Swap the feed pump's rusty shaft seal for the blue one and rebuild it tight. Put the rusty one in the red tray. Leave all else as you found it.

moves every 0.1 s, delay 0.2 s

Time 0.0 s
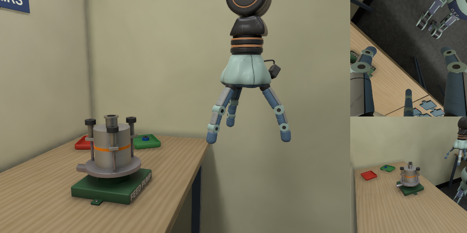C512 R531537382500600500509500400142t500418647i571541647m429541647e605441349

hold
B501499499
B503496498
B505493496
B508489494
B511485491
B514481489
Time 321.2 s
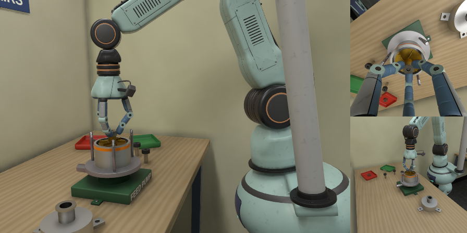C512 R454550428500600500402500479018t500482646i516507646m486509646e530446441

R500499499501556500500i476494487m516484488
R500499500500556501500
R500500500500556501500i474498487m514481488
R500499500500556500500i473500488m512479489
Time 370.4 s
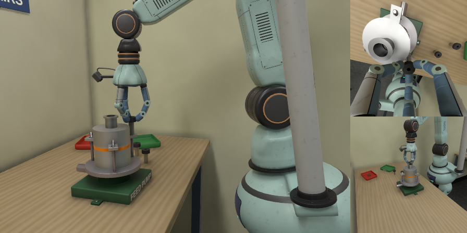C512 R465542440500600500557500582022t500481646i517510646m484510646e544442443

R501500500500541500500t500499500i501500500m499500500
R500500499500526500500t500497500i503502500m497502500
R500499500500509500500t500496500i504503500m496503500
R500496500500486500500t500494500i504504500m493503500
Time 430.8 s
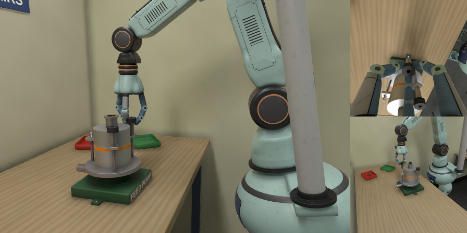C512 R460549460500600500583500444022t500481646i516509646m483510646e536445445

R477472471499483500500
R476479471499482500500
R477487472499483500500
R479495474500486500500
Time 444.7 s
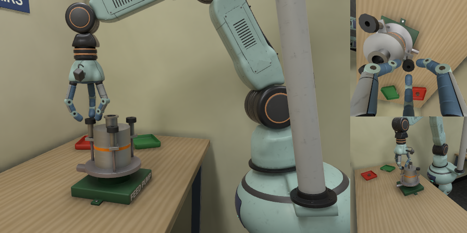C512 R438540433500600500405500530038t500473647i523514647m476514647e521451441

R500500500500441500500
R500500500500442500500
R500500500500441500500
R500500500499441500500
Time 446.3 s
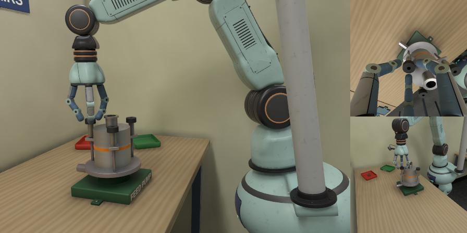C512 R438541433500600500599500490033t500476647i521512647m478513647e521451440

Rt500505500i495497500m505497500
Rt500501500i499499500m501499500
Rt500506497i492495496m508495496
R500501500500502500500t500512494i484491491m516491491
R500500500500514500500t500516492i479488488m520488488
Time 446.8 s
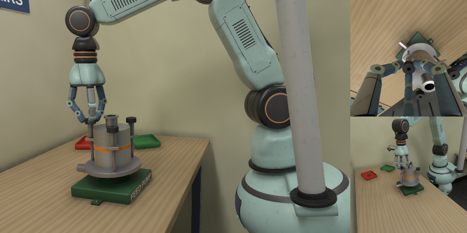C512 R438542433500600500600500495025t500480647i518510648m482511647e521451440

R500500500500529500500i480489488
R500500500500544500500
R500499500500554500500
R500499500500558500500i480491489
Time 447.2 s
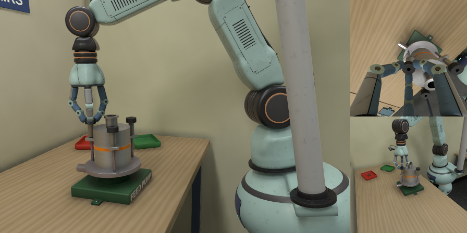C512 R438542433500600500596500473022t500481646i517509646m483510646e520451440

R500500500501559500500
R500500499501559500500
R500499499500558500500
R500500500500559500500
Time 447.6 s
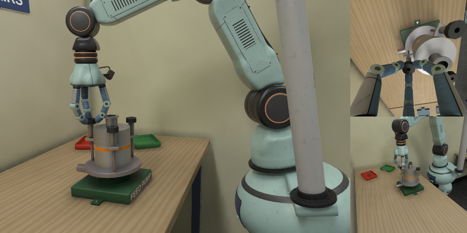C512 R438542433500600500543500409022t500481646i517509646m483510646e521451441

R499500500501560500500
R499499500501559500500
R499500500500558500500
R499500500500560501500
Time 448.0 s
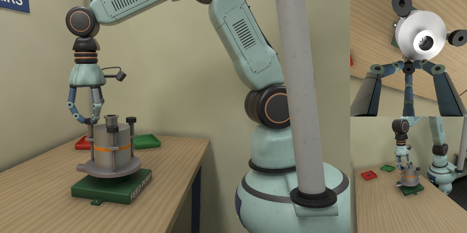C512 R438542433500600500456500410022t500481646i517509646m484510646e521451440

R500499500500560500500
R500499500500559500500
R499500500501558500500
R500499500501558500500
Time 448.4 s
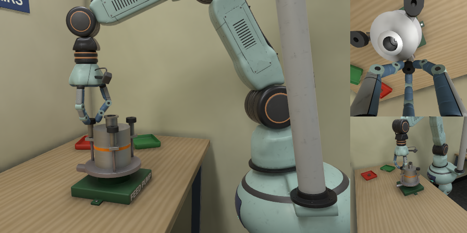C512 R438542432500600500402500478022t500481646i517509646m483510646e521451441

R500499501500559500500i480492489
R500500501500559500500
R500500500500558500500
R500499500501558500500
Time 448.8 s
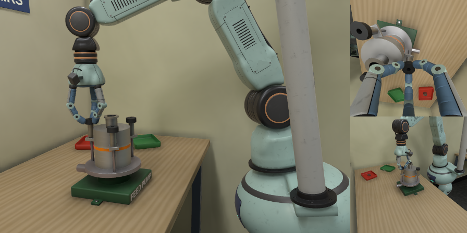C512 R438542432500600500422500562022t500481646i517509646m483510646e521451440

R500499501501560500500
R500500500500558500500
R500500500500559501500
R500499500501560500500
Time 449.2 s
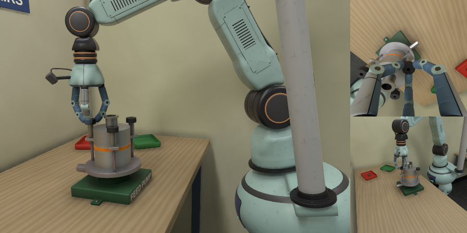C512 R438542432500600500498500600022t500481646i517509646m483510646e520451440

R500499500501558500500t500511495i484494492m514491492
R500500500500551500500t500504499i494498498m505497498
R501499500500542500500t500499500i501500500m499500500
R500500500500526500500t500497500i503501500m498501500
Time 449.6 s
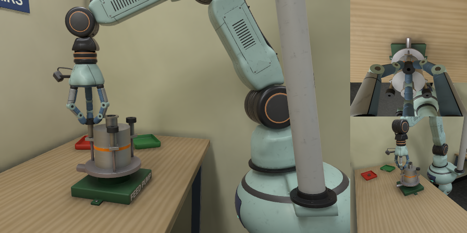C512 R438542433500600500577500564022t500481646i516509646m483510646e520451440

R500499500t500495500i504503500m496502500
R500496500500487500500t500494500i505504500m495503500
R500493500500466500500t500496500m496502500
R500495500500452500500i502502500
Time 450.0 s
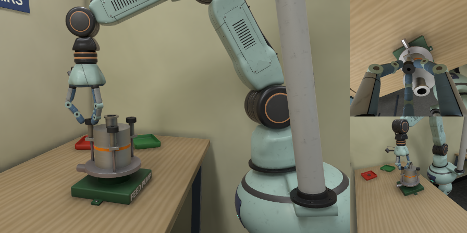C512 R438542433500600500596500528029t500478646i520510646m481511646e521451441

R501499500500444500500
R500500500500442500500
R500500500500441500500
R500500500500442500500
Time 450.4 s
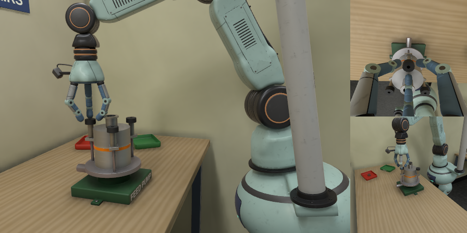C512 R438540433500600500559500581037t500474646i523514647m477513647e521451441

R500500500499441499500
R500500500499441499500
R500501500500440500500
R500500500500441500500
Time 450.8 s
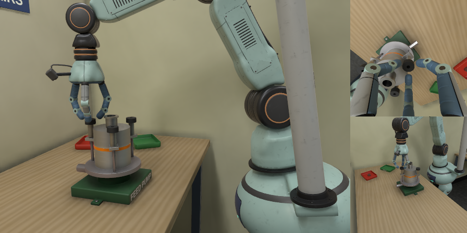C512 R438540433500600500475500597037t500474646i523514647m477513647e521451441

R500500500500442500500
R500500500499441500500
R500500500499441500500
R500500500500441500500
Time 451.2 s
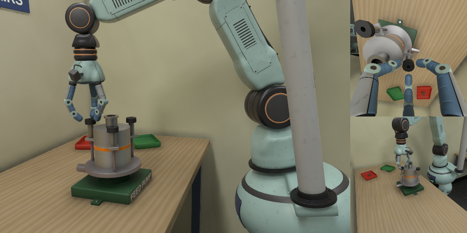C512 R438540433500600500409500540037t500474646i523514647m477513647e521451440

R500500500500441500500
R500500500500441500500
R500500500500441500500
R500500500500441500500
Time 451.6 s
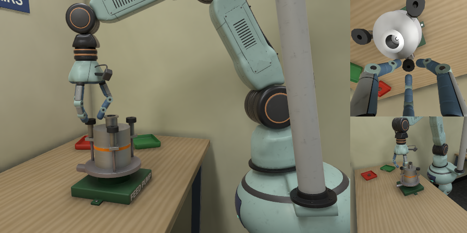C512 R438540432500600500411500454037t500474646i523514647m477513647e521451441

R500500500500441500500
R500500500500441500500
R500500500500441500500
R500500500500441500500
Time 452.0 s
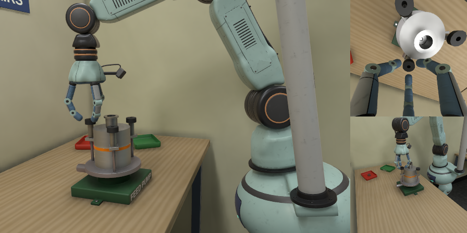C512 R438540433500600500480500402037t500474646i523514647m477513647e521451441

R500500500500442500500
R500500500500440500500
R500501500500443500500
R500503500500452500500
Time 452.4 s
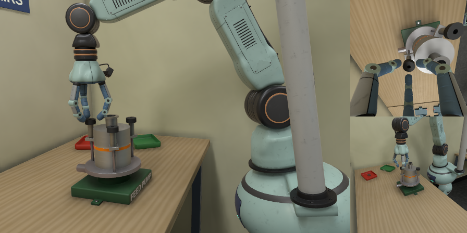C512 R438540433500600500564500423037t500474646i523514647m477513647e521451441

R500505500500463500500t500504500i496497500m504498500
R500505500500478500500
R500503500500490500500t500504500i496497500m504498500
Rt500504500i496497500m504497500
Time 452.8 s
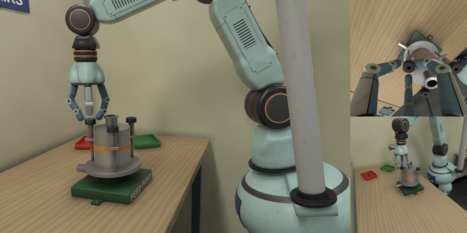C512 R438541433500600500599500486036t500475646i522513647m477513647e521451440

Rt500504500i496498500m504497500
R500500500t500504500i495498500m501500500
Rt500503499i495498498m505498498
R500500500500502500500t500508496i488493494m513493494
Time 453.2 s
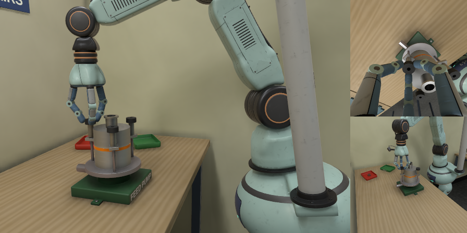C512 R438542433500600500600500494026t500480647i518510647m481511647e521451440

R500500500500514500500t500511494i485491491m516491491
R500500500500529500500m515491492
R500500500500544500500
R500500500500554500500t500510496
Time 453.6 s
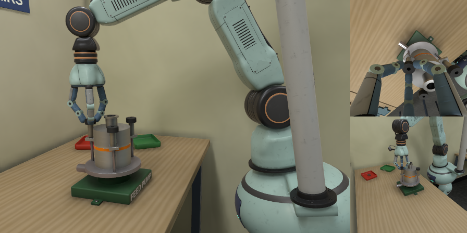C512 R438542432500600500598500479023t500481646i517509647m483510646e521451440

R500500500500558500500t500512495i484492491m516491492
R500500500500559500500t500513494i482491490m517490490
R500500500501558500500t500515493i480490488m519488489
R500500500501559500500
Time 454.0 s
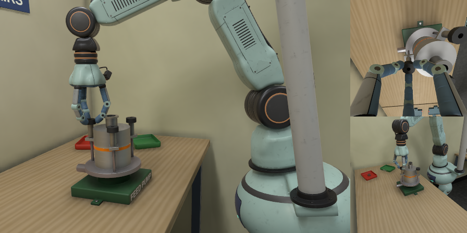C512 R438542432500600500553500415023t500481646i517509646m483510646e521451441

R500500500500560500500t500512494i483492490m516490491
R500499500500559500500t500514493i481490489m518490490
R500499500500560500500t500515493i480490489m519489489
R500500500500560500500
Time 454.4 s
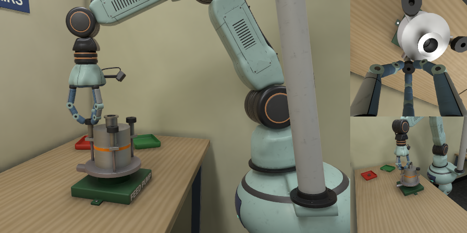C512 R438542433500600500468500405022t500481646i517509646m483509646e521451440

R500500500500558500500
R500499500500559500500
R500499500500559500500
R500500500500558500500
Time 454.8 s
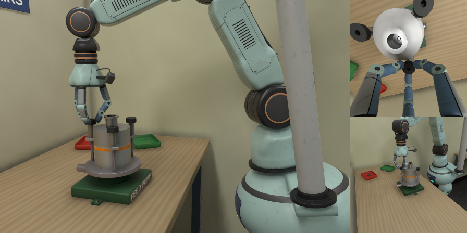C512 R438542433500600500406500467022t500481646i517509646m483509646e521451441

R500500500501559500500
R500499500501560500500
R500499500500560500500
R500500500500558500500
